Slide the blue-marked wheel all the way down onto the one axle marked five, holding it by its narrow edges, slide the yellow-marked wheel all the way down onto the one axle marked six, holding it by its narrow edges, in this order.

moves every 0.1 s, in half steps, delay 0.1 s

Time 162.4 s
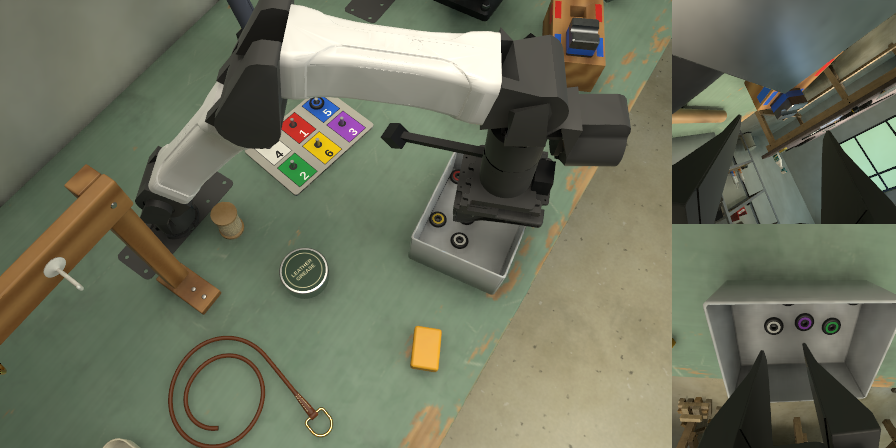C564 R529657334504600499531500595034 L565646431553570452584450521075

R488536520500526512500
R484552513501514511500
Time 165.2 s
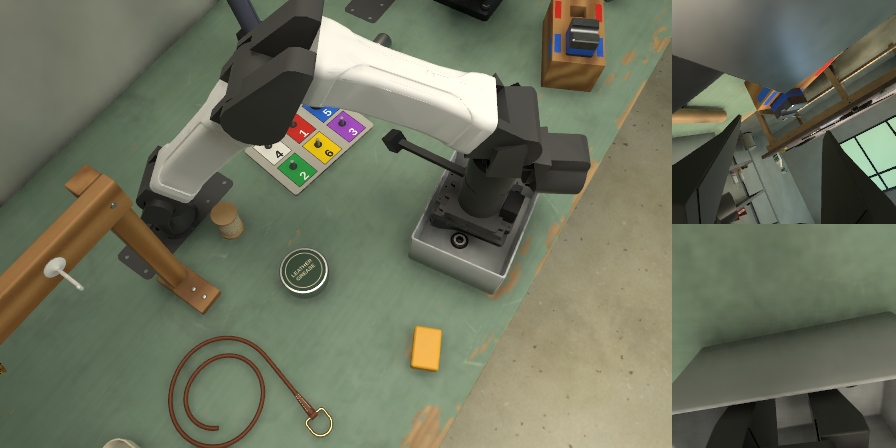C564 R525675339495600499549503587025 L565646431553570452584450521075

R516420496501500493500
R515408499499498487500
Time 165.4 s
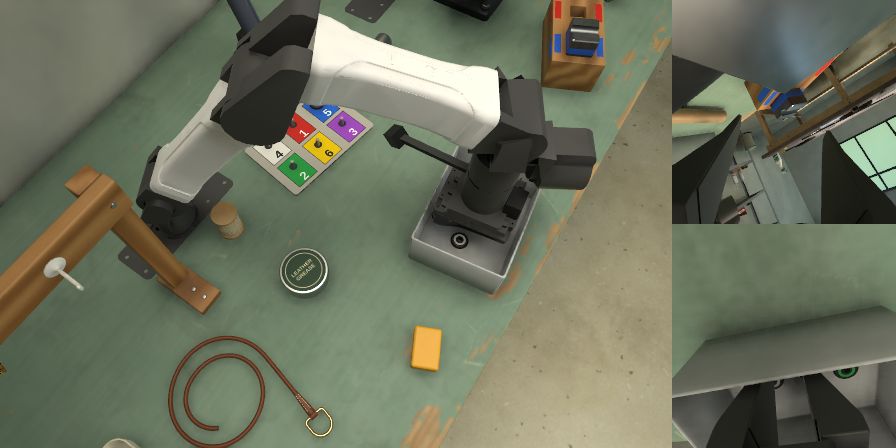C564 R526671339496600499549503587025 L565646431553570452584450521075

R489410513499494485500
R456424531499490487500
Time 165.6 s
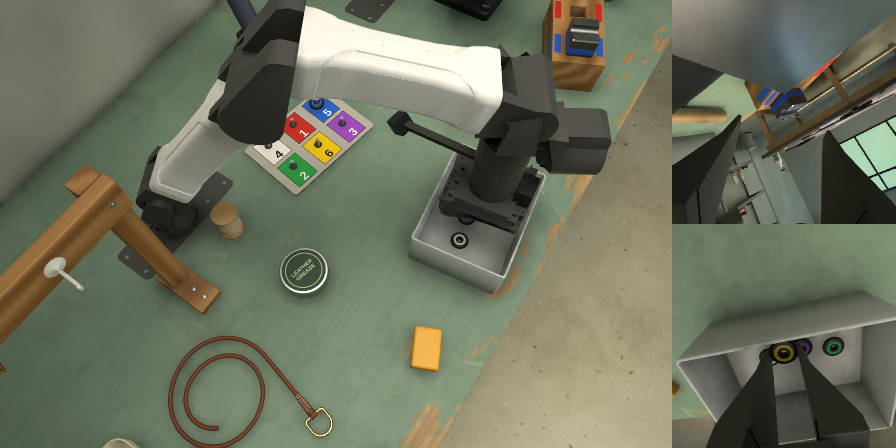C564 R527662339499600499548501588025 L565646431553570452584450521075

R428454551501486486500
R413482566502484483500
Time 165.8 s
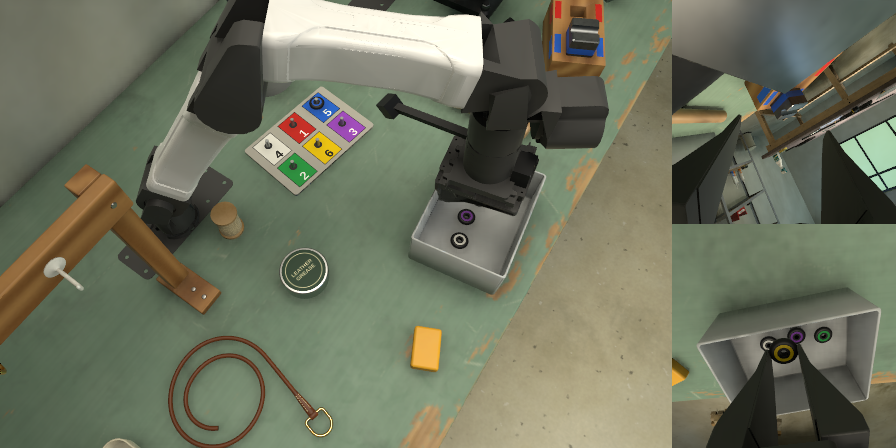C564 R524655341505600499546499589025 L565646431553570452584450521075

R406500570503484480500
R405508568503482480500
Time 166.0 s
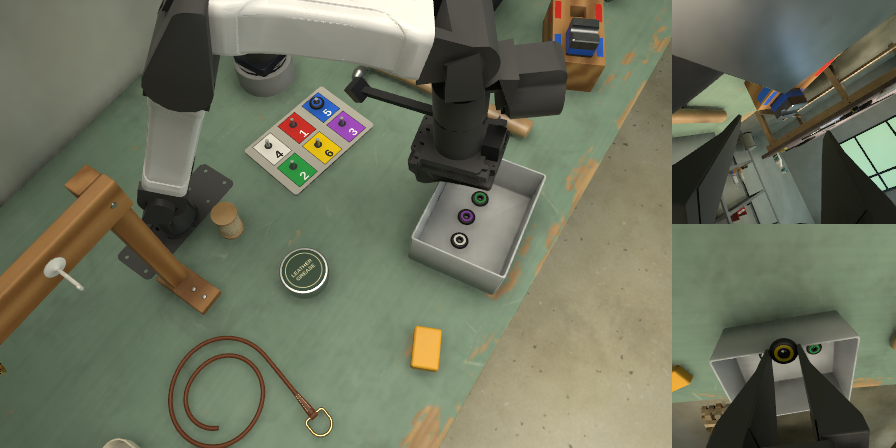C564 R516652347510599500541496591025 L565646431553570452584450521075

R408518569501482493500
R412530569497484506500
